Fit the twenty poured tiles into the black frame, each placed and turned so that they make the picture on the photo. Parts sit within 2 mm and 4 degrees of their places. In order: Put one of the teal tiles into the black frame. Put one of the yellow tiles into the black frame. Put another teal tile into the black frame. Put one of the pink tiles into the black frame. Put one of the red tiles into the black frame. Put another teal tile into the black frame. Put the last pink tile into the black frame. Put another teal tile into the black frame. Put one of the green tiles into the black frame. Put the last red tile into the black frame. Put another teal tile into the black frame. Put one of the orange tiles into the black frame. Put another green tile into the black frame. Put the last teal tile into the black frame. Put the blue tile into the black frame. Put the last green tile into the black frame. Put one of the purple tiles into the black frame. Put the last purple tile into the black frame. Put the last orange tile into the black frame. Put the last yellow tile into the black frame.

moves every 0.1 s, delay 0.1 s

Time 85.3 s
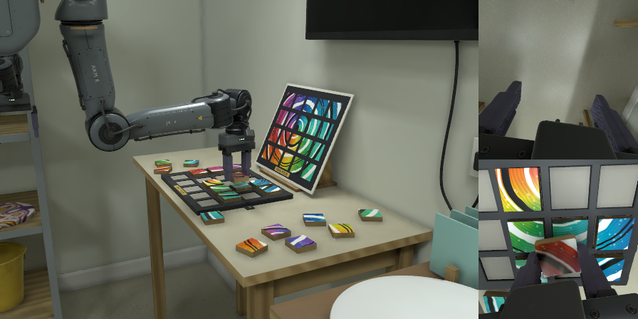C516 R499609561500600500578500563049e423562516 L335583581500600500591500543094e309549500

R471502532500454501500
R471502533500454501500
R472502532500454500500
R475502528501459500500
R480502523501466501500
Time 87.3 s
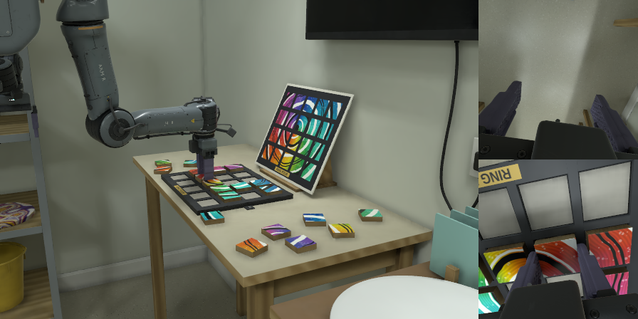C516 R475618587500600500458500591049e424562520 L335583581500600500591500543094e309549500

hold
R500500500
hold
hold
hold
R500500500500500500510
R500500500500500500505
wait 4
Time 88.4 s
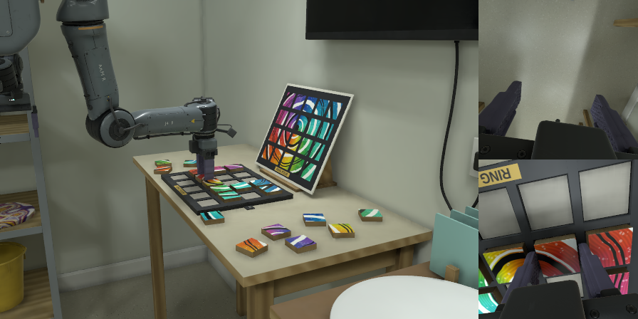C516 R475618587500600500458500591054e424562520 L335583581500600500591500543094e309549500

R500496500
R500487500
R499483503500501500500
R496485511500503500500
R494489522500506500508
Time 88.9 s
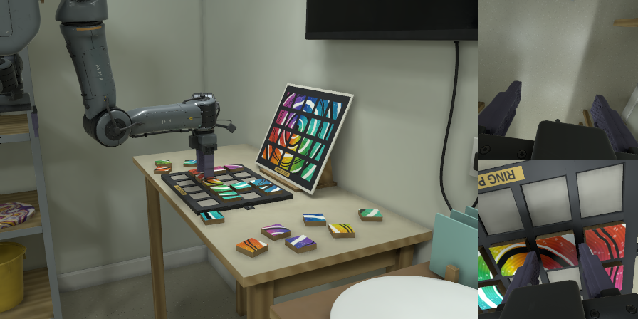C516 R475613587500600500458500591054e421561523 L335583581500600500591500543094e309549500

R490492535500509500500
R486494544500512500500
R484495552500514500500
R483498556500514500500
R483500557500515500500
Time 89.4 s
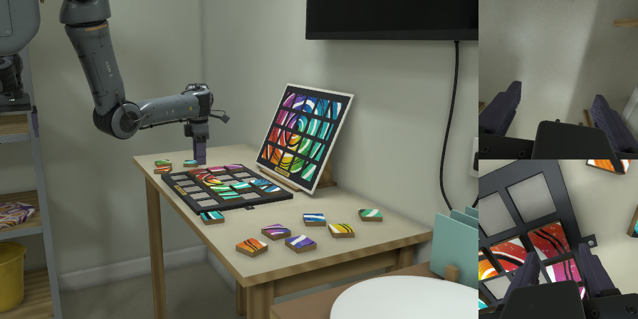C516 R468609611500600500479500598054e430556536 L335583581500600500591500543094e309549500

R483502554501514500500
R485503547501512500500
R489504537501510500500
R493503525501507500500
R495501514501504500500
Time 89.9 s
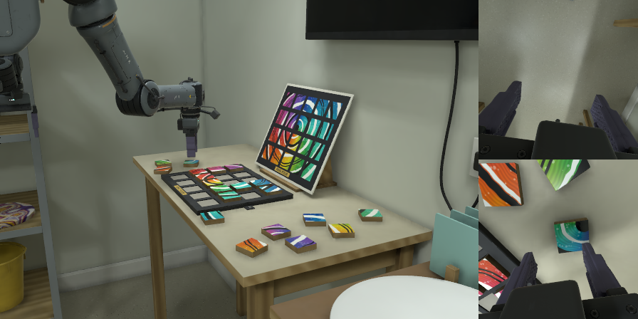C516 R460610636501600499502501600062e437546552 L335583581500600500591500543094e309549500

R498500506
hold
hold
hold
R499512501
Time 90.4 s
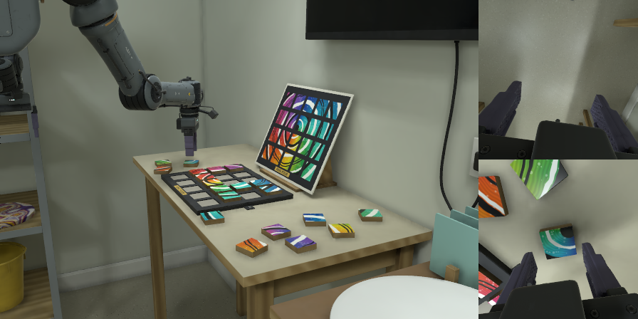C516 R459610638501600500504500600062e437546553 L335583581500600500591500543094e309549500

R499522501500499501500
R500521500
R500515501500500500482
R500509501
R500504500
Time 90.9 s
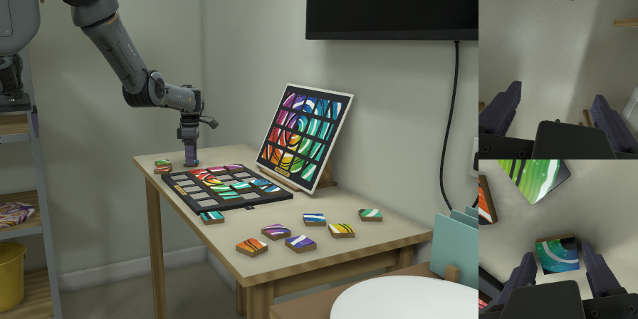C516 R459620639500600499504501600062e439544555 L335583581500600500591500543094e309549500

R500501500
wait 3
R500500500500500500494
hold
hold
R500490500
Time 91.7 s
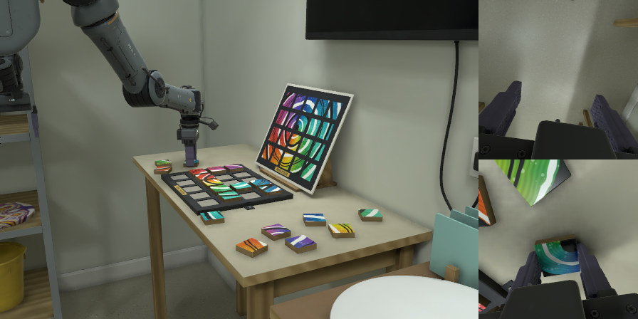C516 R459620639500600500504500600049e439544555 L335583581500600500591500543094e309549500

R501480499500499500500
R505479492500498500500
R510483483500496500500
R517488471500493500500
R524492461499491500500
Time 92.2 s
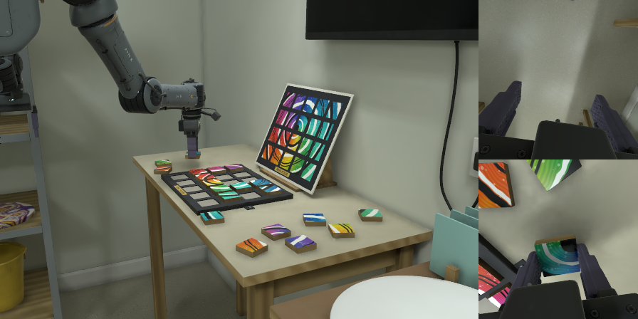C516 R462611634500600501499499600049e437547550 L335583581500600500591500543094e309549500

R529495452499490500500
R532497448499489500500
R533500447499488500500
R533501447500488500500
R532502447500488500500
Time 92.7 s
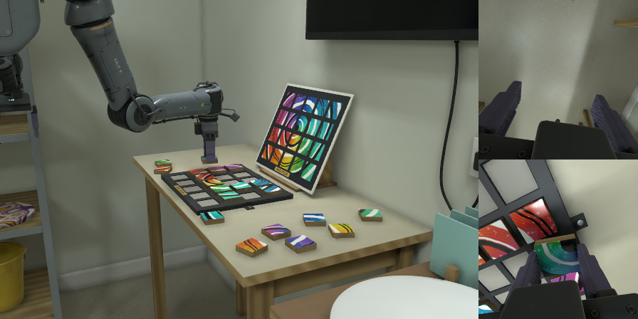C516 R479609607500600501478500598049e434556536 L335583581500600500591500543094e309549500

R531503448499488500500
R528504454499490500500
R524504462499492500500
R516503474499494500500e501502492
R510501484500496500500
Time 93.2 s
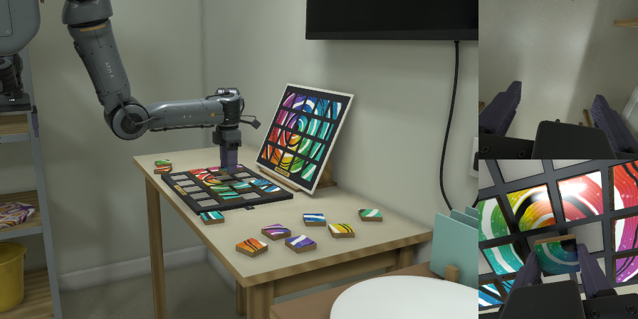C516 R495610581500600500459500591049e432559529 L335583581500600500591500543094e309549500

R504501493500498500500
hold
hold
hold
R501506500
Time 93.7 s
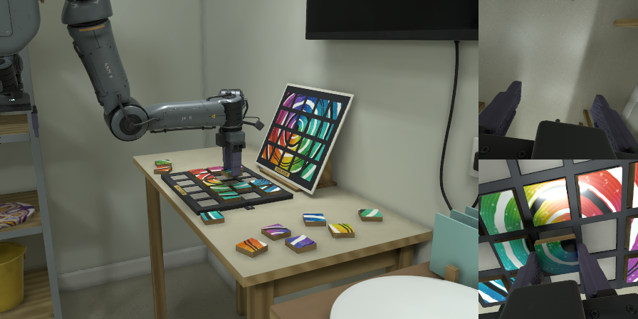C516 R496611579500600500458500591049e432559528 L335583581500600500591500543094e309549500

R501512500
R500513500
R500512500
R500509500
R500506500
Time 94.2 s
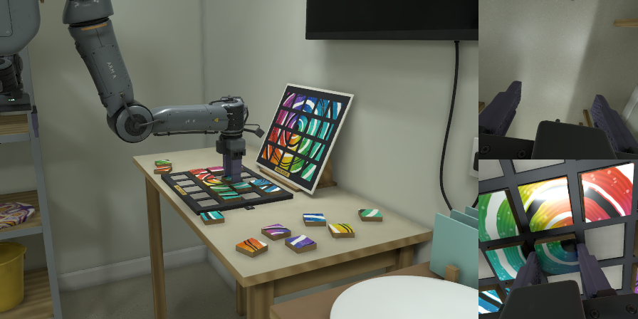C516 R497617579500600500458500591049e436559523 L335583581500600500591500543094e309549500

R500504500
hold
hold
hold
R500500500
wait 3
R500500500500500500510
R500500500500500500505
hold
hold
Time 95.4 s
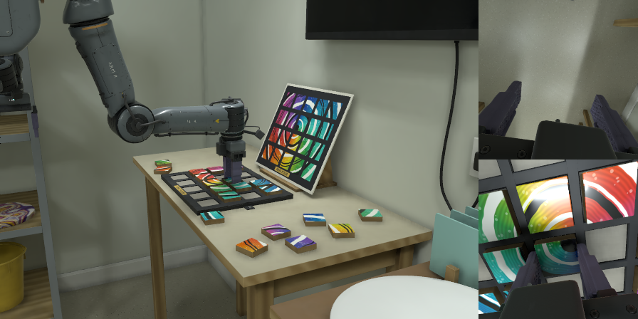C516 R497618579500600500458500591049e436559523 L335583581500600500591500543094e309549500

hold
hold
R500496500
R500487500
R497483502500501500500
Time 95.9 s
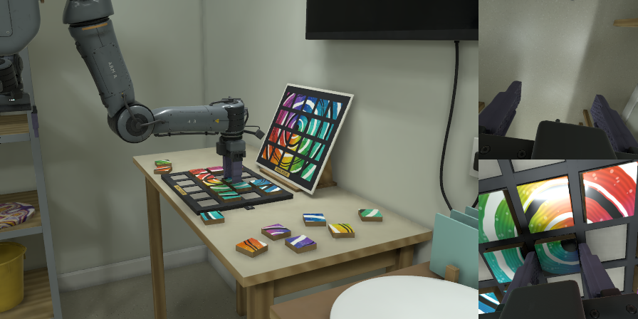C516 R497616579500600500458500591054e435559525 L335583581500600500591500543094e309549500

R489486507500503500500
R479490513500506500508
R469493521500509500500
R460495528500511500500
R453496532500513500500
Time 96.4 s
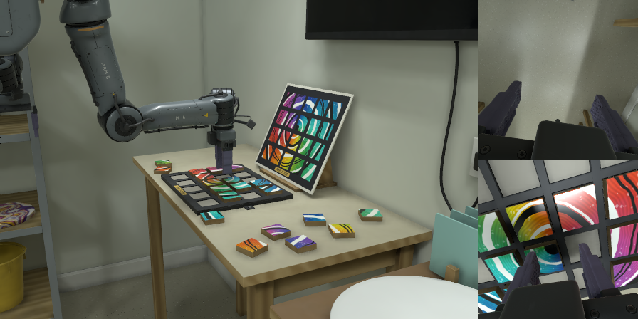C516 R488610585500600500466500594054e427560528 L335583581500600500591500543094e309549500

R449497534500515500500
R448499535500515500500
R448501535500515501500
R448503535500515501500
R451503533500514500500
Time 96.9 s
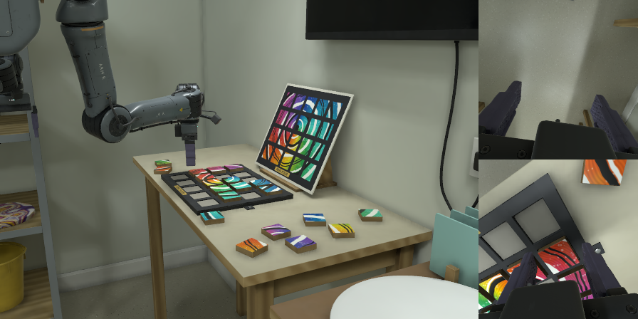C516 R460609603500600500493500600062e420560528 L335583581500600500591500543094e309549500

R457503529501513500500
R466503523501510501500
R478502515500506501500
R487501509500504500500
hold
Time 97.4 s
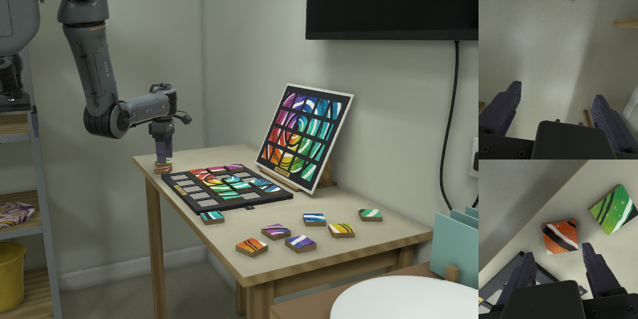C516 R438610617500600500515500599062e419559532 L335583581500600500591500543094e309549500

hold
R501500500
hold
R500504500
R500514500
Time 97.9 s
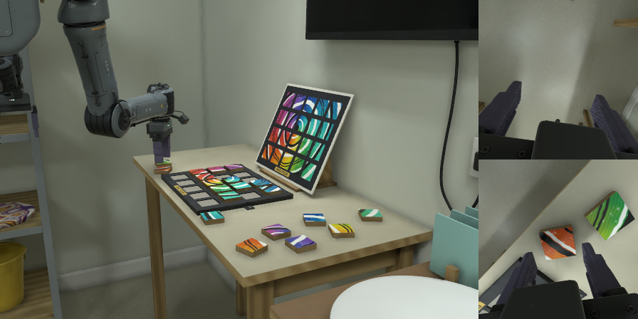C516 R437610618500600500516500599062e420559532 L335583581500600500591500543094e309549500

R500521500
R500519500
R500514500501499500482
R500508500
R500503500500500500500
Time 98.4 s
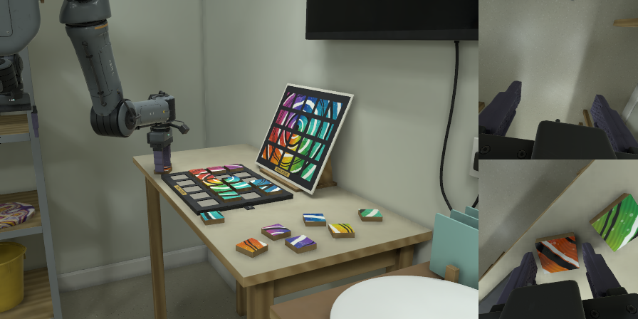C516 R437619618500600500516500599062e424559531 L335583581500600500591500543094e309549500

hold
R500500500
hold
hold
R500500500500500500494
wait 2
R500490500
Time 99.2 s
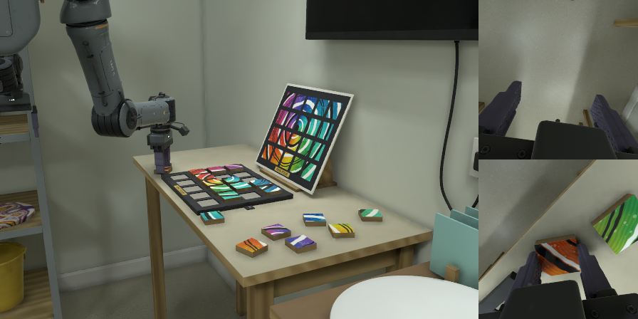C516 R437620618500600500516500599049e424559531 L335583581500600500591500543094e309549500

R500480500501501500500
R501478498503506500500
R503481495506514500500
R506485492509524500500
R508489489511532501500
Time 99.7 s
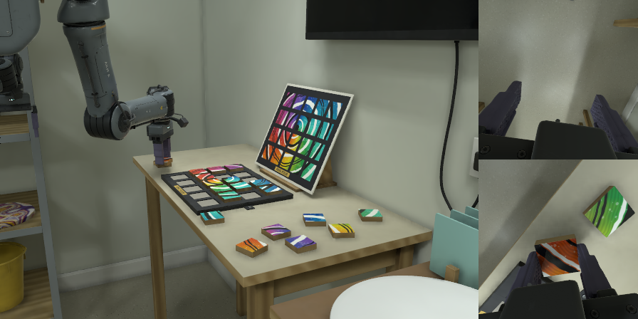C516 R438611617501600505526495596049e420560528 L335583581500600500591500543094e309549500

R509493487509539502500
R510495486506544505500
R511497486505546507500
R511498485503547507500
R511500484502546507500
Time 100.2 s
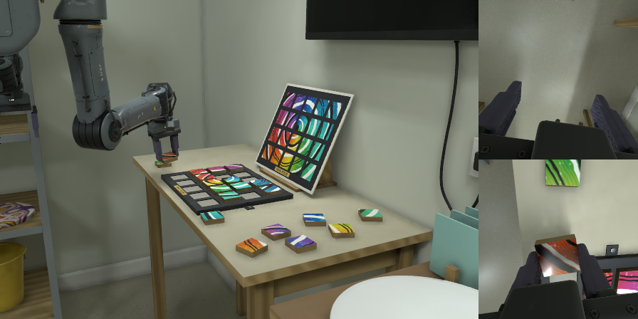C516 R444607609504598519591489541049e418563511 L335583581500600500591500543094e309549500

R511500485502546507500
R511501485502546508500
R511502485501546508500
R511503485499546508500
R511505485497545508500
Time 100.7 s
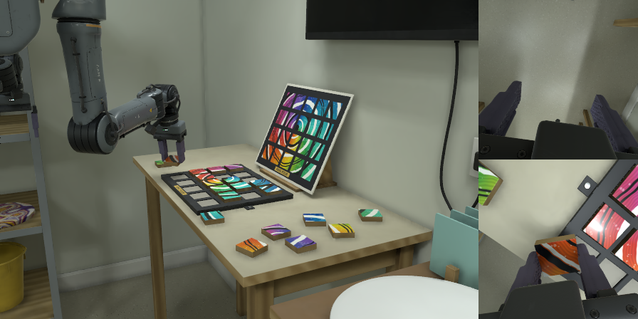C516 R449607601505598517592502461049e418563506 L335583581500600500591500543094e309549500

R509506487494539507500
R507506490491532506500
R505504494491522504500
R503502496494513503500
R501502498497506502500
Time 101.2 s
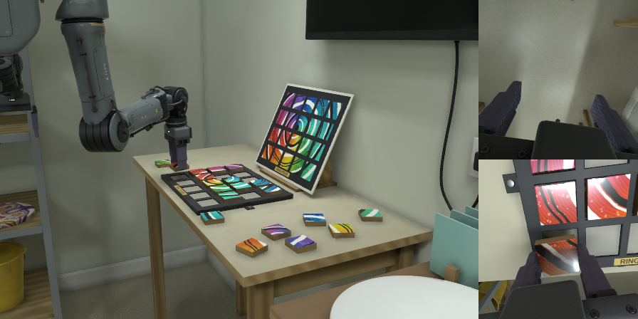C516 R454610595501600501545501411049e425563510 L335583581500600500591500543094e309549500

R500501499
hold
hold
R499507500
R499513499
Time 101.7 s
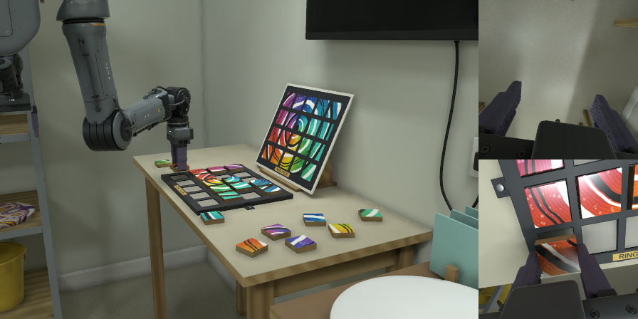C516 R454611594500600500542500409049e425563510 L335583581500600500591500543094e309549500

R499514499
R499512500
R500509500
R500506500
R500503500
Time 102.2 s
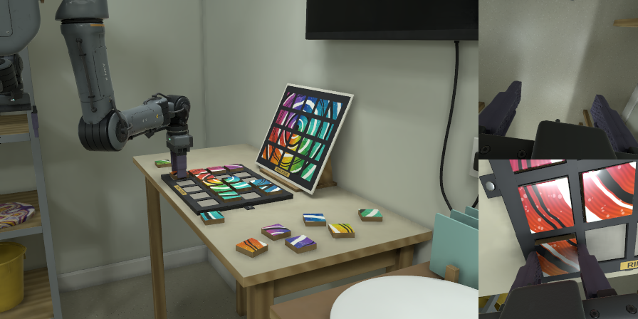C516 R454617594500600500542500409049e423563511 L335583581500600500591500543094e309549500

hold
hold
R500500500
hold
hold
hold
R500500500500500500510
R500500500500500500505
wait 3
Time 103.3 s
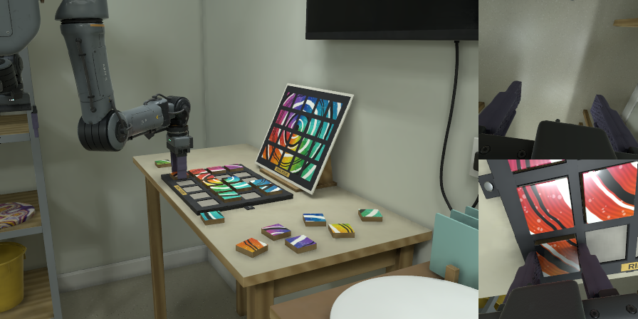C516 R454617594500600500542500409054e423563511 L335583581500600500591500543094e309549500

hold
R500497500
R500488500
R499482502502498499500
R498483506505494498500
R494487513507487496508
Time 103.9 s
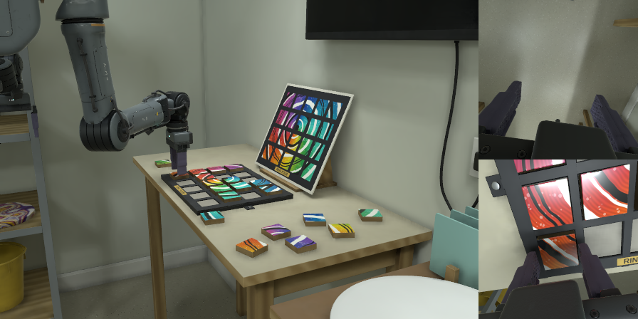C516 R454613595501600501544501410054e424563510 L335583581500600500591500543094e309549500

R490490522509478494500
R486491530509470494500
R483493536506464494500
R482495540502460494500
R482498542500459494500
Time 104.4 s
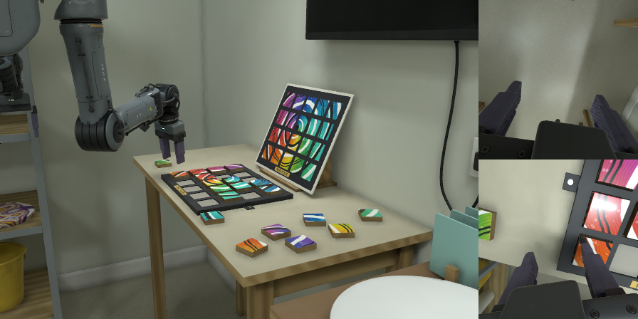C516 R447607608505598517580506440062e421563512 L335583581500600500591500543094e309549500

R482500542498459494500
R482503541496459494500
R483505538494462496500
R486506532491468499500
R489506524489476500500
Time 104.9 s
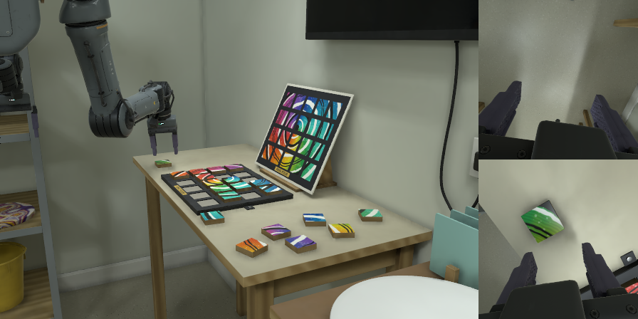C516 R437608630503599514599495515062e422558533 L335583581500600500591500543094e309549500

R493504515491485500500
R496503508494491501500
R498502502497496501500
hold
hold
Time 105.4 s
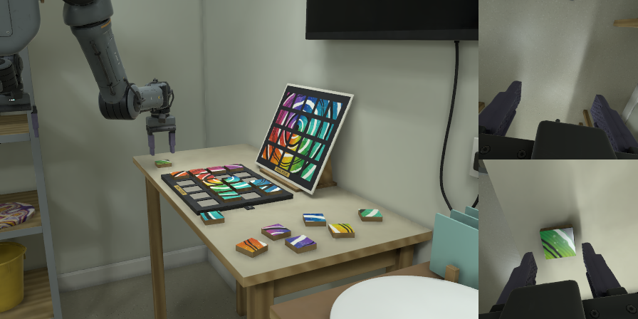C516 R433610638500600500591500542062e424551548 L335583581500600500591500543094e309549500

hold
R500511501500502500500
R500522502500504500500
R500521501
R500515500500501500482
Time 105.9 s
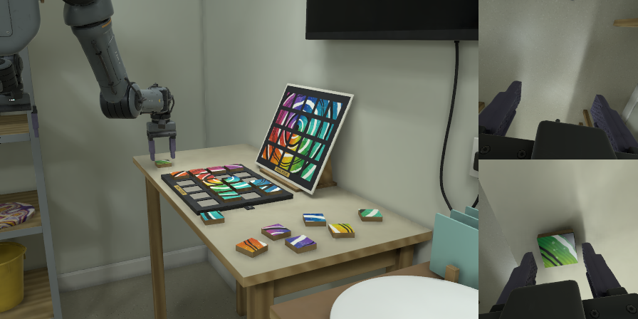C516 R433617638500600500592500539062e424550549 L335583581500600500591500543094e309549500

R500509500
R500505500
hold
hold
hold
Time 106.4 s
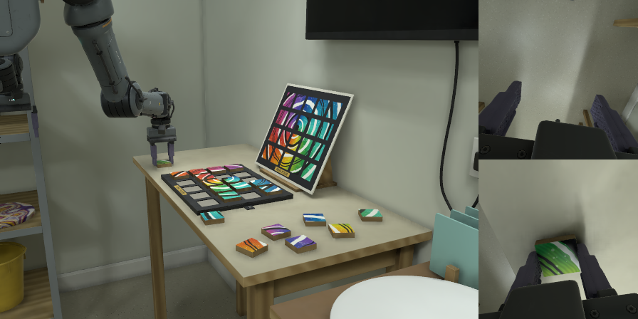C516 R433620639500600500592500538049e425550550 L335583581500600500591500543094e309549500

R500500500500500500494
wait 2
R501490500
R501480499500501500500
R503480493500507500500
R506484486500514500500
R510489476500523500500
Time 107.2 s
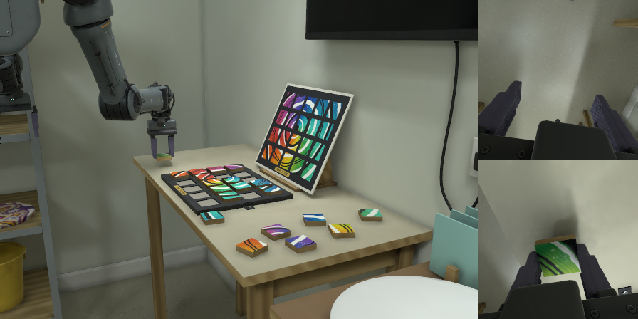C516 R435612635500600500596500528049e423553545 L335583581500600500591500543094e309549500

R514492468500532500500
R517496461499538500500
R519498458499542500500
R520498457499544500500
R519499456499544500500
